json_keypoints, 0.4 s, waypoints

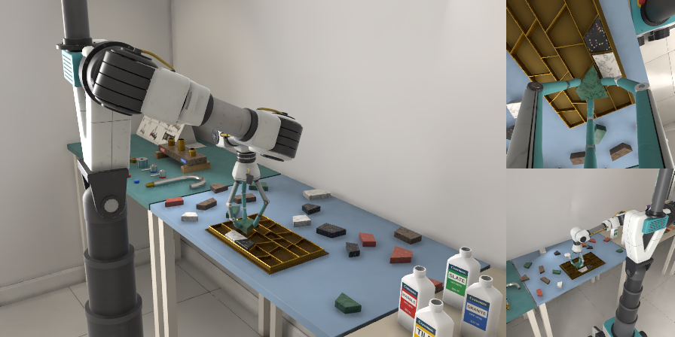R 465 175 51, 0 0 -100, -66 75 0, 45, tips 0 -29 199, 26 14 199, -24 13 199. Base. Camera -234 -1247 752, 43 85 -31, 89 -45 0
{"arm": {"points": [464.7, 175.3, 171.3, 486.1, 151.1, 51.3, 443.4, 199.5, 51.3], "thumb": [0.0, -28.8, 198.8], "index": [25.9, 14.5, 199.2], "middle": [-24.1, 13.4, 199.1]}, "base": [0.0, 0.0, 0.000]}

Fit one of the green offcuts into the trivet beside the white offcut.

{"arm": {"points": [463.3, 176.9, 165.6, 479.8, 158.2, 45.6, 446.9, 195.4, 45.6], "thumb": [0.0, -15.3, 195.5], "index": [9.6, 4.3, 194.3], "middle": [-8.2, 2.2, 193.5]}}
